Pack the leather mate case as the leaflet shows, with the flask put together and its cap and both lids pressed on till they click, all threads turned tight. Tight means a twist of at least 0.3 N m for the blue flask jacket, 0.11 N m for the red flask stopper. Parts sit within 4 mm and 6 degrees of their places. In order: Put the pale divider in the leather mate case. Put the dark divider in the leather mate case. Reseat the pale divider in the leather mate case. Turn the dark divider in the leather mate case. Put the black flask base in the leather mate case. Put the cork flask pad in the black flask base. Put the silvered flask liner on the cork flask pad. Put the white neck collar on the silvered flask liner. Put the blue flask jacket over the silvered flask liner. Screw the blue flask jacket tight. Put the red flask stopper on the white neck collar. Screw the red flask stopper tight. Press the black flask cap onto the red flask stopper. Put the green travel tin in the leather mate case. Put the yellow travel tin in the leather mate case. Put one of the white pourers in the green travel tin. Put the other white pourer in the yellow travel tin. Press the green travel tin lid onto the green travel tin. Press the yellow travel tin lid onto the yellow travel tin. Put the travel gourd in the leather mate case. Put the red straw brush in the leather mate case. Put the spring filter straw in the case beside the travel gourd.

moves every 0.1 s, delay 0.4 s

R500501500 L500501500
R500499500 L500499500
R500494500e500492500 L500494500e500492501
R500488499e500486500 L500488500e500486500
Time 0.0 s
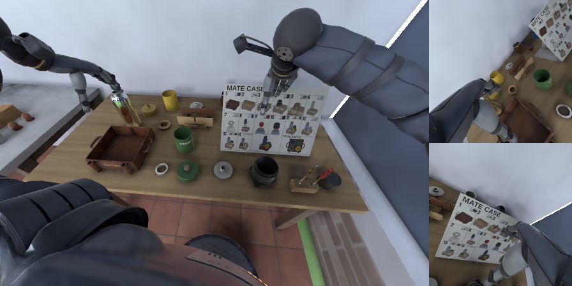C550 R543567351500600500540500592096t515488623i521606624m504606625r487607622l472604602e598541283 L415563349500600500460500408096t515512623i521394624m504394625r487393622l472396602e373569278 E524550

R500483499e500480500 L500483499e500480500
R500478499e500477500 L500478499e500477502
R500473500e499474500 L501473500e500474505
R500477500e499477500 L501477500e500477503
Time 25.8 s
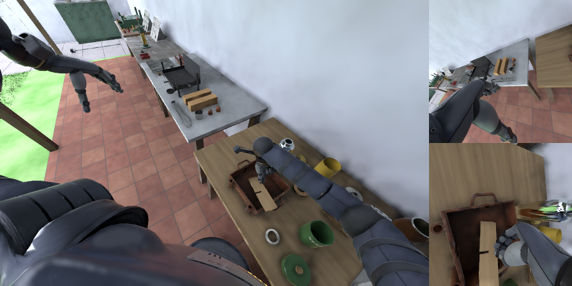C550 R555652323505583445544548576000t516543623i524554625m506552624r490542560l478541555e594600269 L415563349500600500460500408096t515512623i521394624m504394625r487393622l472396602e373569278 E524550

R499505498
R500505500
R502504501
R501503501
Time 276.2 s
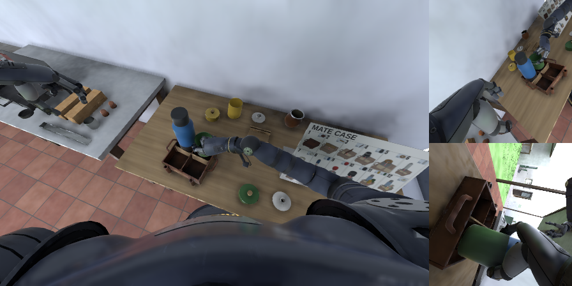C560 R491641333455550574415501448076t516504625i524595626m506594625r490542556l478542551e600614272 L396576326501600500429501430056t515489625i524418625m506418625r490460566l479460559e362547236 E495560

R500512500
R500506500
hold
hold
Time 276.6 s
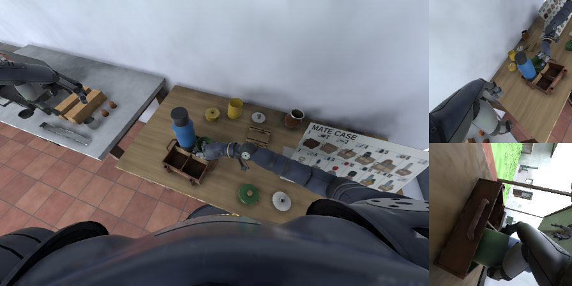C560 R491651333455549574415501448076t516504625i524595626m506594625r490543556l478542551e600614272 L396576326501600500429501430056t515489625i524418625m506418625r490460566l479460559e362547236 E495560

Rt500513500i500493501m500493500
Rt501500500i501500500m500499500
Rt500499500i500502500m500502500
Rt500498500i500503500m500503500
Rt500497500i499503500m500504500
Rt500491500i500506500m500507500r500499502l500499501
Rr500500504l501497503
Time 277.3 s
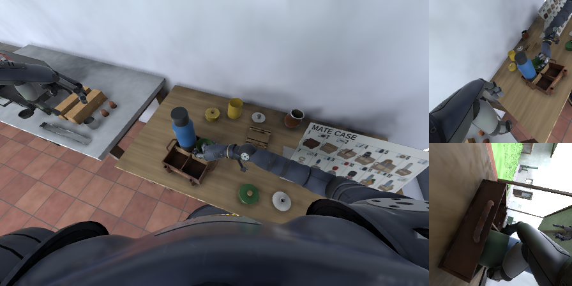C560 R491653333455549574415501448080t516501624i524596626m506595625r490543556l478542551e599614273 L396576326501600500429501430056t515489625i524418625m506418625r490460566l479460559e362547236 E495560

Rt499495500i500502500m500503500r500499504l500499504
Rl500499503
Rr500497504l500501504
Rr500498504l501499504
Rl501499504
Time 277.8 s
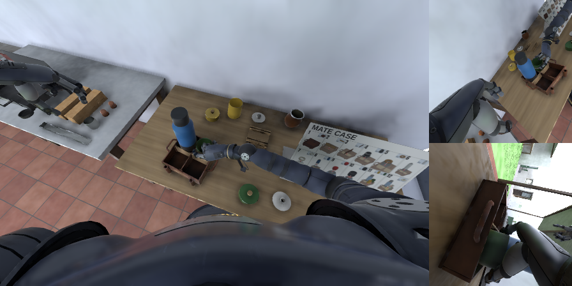C560 R491653333455550574415501448095t516493624i524603625m506602625r490542558l478540552e599614273 L396576326501600500429501430056t515489625i524418625m506418625r490460566l479460559e362547236 E495560

Rr500500502
Rr500500502
hold
R502495498t500499500m500501500
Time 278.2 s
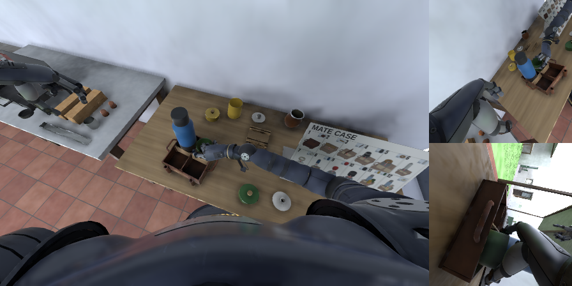C560 R491653333455550574415501448096t515492624i524602625m506602625r490540563l478540557e599614273 L396576326501600500429501430056t515489625i524418625m506418625r490460566l479460559e362547236 E495560

R504484495
R506474494499502501500e506500489
R510466496497505502500e506502485
R513468507493511503500
R515478524487520505500
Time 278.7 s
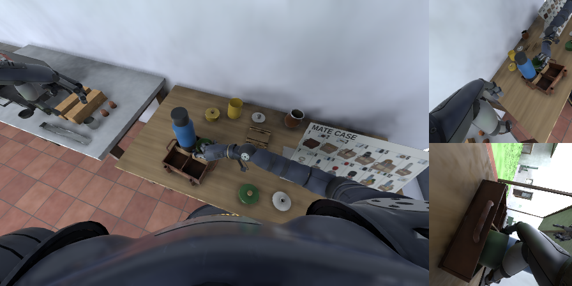C560 R491651332455550574415501448096t515491624i524602625m506603626r490540566l479539560e601614271 L396576326501600500429501430056t515489625i524418625m506418625r490460566l479460559e362547236 E495560

R516486535484525507500
R517489539483527508500
R518490539483528508500
R518490539483528508500e460517501
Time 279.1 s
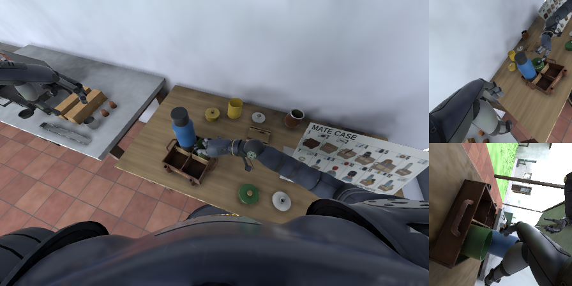C560 R495639332460552575411496455096t515491624i524602625m506603625r490540566l479539560e602615267 L396576326501600500429501430056t515489625i524418625m506418625r490460566l479460559e362547236 E495560

R518492541483528508500e457513508
R518494542483527508500e458508517
R519496543482527508500e463502524
R520498544482527507500e474494533
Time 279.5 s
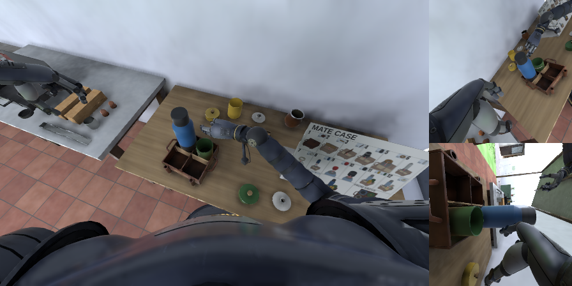C560 R504633348483568571402479496096t515491624i524602625m506603625r490540566l479539560e590623263 L396576326501600500429501430056t515489625i524418625m506418625r490460566l479460559e362546236 E495560

R520500546483527507500e486486540
R521502547484527507500e496479544
R522504548483527508500e496475545
R524506550483527508500e495471545
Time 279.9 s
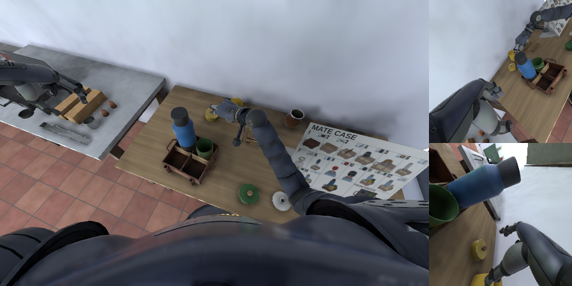C560 R513631366500585553414473542096t515491624i524602625m506603625r490540566l479539560e573626270 L396576326501600500429501430056t515489625i524418625m506418625r490460566l479460559e362547236 E495560

R523509549484527507500e494467545
R523512547484526507500e496461544
R519515537487520506500e496465534
R512520521494511503500e495481517
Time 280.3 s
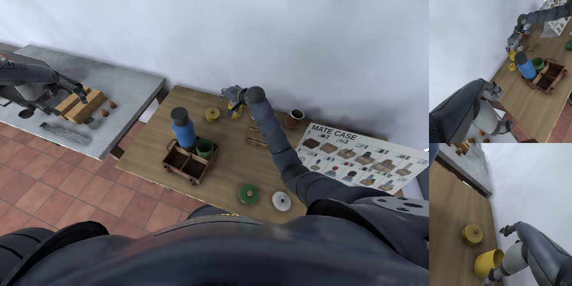C560 R524633388506597524446483583096t515491624i524602625m506603625r490540566l479539560e569615293 L396576326501600500429501430056t515489625i524418625m506418625r490460566l479460559e362547236 E495560

R504519508498505501500
hold
R500502500
hold
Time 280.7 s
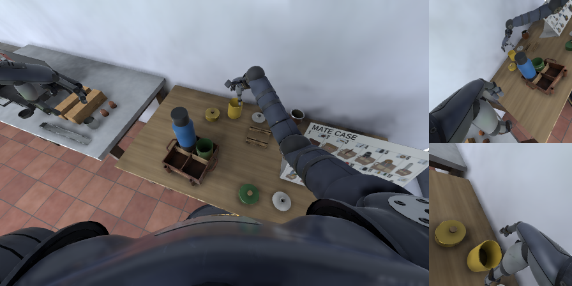C560 R532637403501600502476498597096t515491624i524602625m506603625r490540566l479539560e567603306 L396576326501600500429501430056t515489625i524418625m506418625r490460566l479460559e362547236 E495560

hold
R500509500t500501500m500499500
R500516500500499500500
R500521499
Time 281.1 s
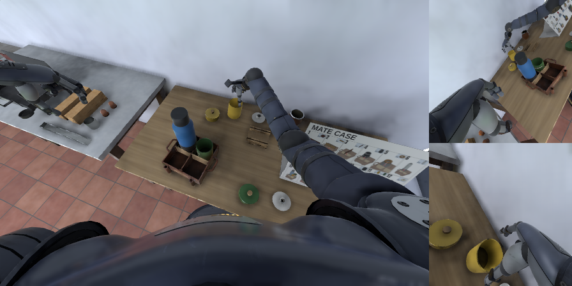C560 R533642406500600500481500598096t515491624i524602625m506603625r490540566l479539560e566602307 L396576326501600500429501430056t515489625i524418625m506418625r490460566l479460559e362547236 E495560

R500521500
R500518500
R500513500
R500507500
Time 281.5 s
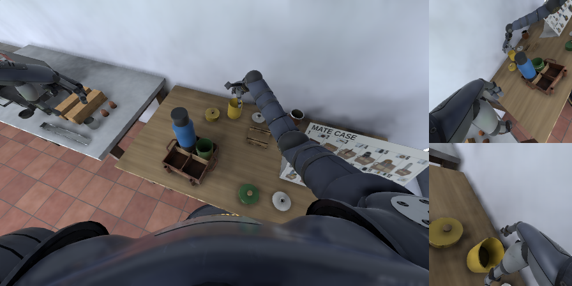C560 R533645405501600500480500598096t515491624i524602625m506602625r490540566l479539560e565602307 L396576326501600500429501430056t515489625i524418625m506418625r490460566l479460559e362547236 E495560

hold
R500501500
Rt500504500i500498500m500496500
Rt500504500i500497500
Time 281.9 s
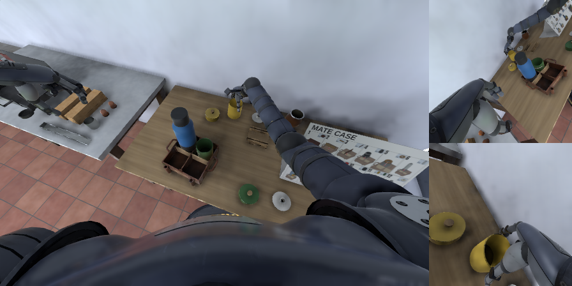C560 R533653405500600500480500598096t515492624i524602625m506602625r490540566l479539560e564603306 L396576326501600500429501430056t515489625i524418625m506418625r490460566l479460559e362547236 E495560

Rt500505500i500497500m500495500
Rt500505500i500496500m500495500
Rt500505500i500496500m500495500
Rt500505500i500496500m500495500
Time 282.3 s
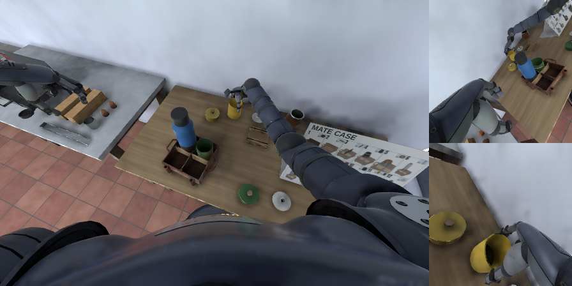C560 R533653405500600500480500598093t515493624i524601626m506601625r490540566l479539560e564603306 L396576326501600500429501430056t515489625i524418625m506418625r490460566l479460559e362547236 E495560

Rt500505500i500497500m500495500
Rt500501500i500497500m501500500
Rt500502500i500501500
Rt500511501i500498501m500496500r500501499l500500499
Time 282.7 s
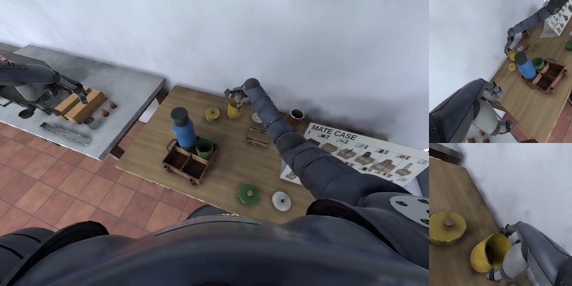C560 R533653405500600500480500598078t515501624i524594626m506594625r490540566l479539560e564603306 L396576326501600500429501430056t515489625i524418625m506418625r490460566l479460559e362547236 E495560

Rt501519501i500494501m499491500r500500497l501500497
Rt501522500i499489501m499488499
Rr500500497l501501497
Rr500500497l501500497
Rr500500497l500500498
Rr500500497l500500498
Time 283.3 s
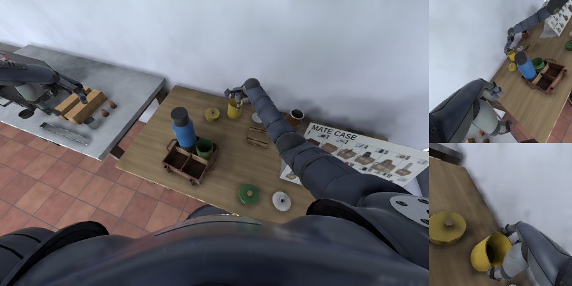C560 R533653405500600500480500598075t515504625i524594626m506594625r490540564l479539558e564603306 L396576326501600500429501430056t515489625i524418625m506418625r490460566l479460559e362547236 E495560

hold
R500499500t500520499r500501497l500501498
R500487499
R500473498
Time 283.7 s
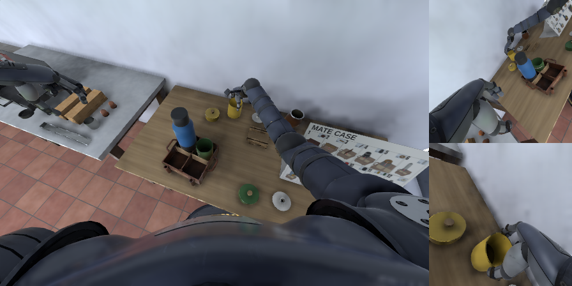C560 R533653405500600500480500598075t515504625i523594626m506593625r490540560l479539554e564603306 L396576326501600500429501430056t515489625i524418625m506418625r490460566l479460559e362547236 E495560

R499460493500498501500r499501499l500501499
R497453486500496501500
R495453478500494500500
R493457471500493500500r500502499l500501499
R493462464499491500500
